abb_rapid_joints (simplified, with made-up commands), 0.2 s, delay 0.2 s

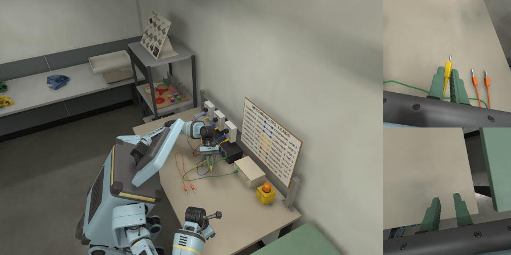R joints 118 77 -61 136 92 -93 44, 417 -308 145, 33 9 -94, 26 -97 0, 25. L joints 115 40 -64 97 112 -80 -39, 526 95 155, -8 -64 -76, -99 12 0, 12. Torso joints 303. Base. Camera 249 -933 1310, 13 77 -63, 98 -20 -4
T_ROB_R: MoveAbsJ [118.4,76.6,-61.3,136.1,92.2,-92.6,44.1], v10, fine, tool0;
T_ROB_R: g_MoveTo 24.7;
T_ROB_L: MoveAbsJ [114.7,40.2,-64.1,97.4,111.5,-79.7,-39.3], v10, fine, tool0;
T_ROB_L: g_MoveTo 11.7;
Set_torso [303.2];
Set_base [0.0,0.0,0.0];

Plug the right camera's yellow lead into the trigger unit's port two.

T_ROB_R: MoveAbsJ [118.4,76.6,-61.3,136.1,92.2,-92.7,44.2], v10, fine, tool0;
T_ROB_L: MoveAbsJ [117.2,50.3,-64.0,108.8,107.0,-73.6,-20.6], v300, fine, tool0;
T_ROB_L: g_MoveTo 0.0;
Set_base [0.1,0.0,0.0];
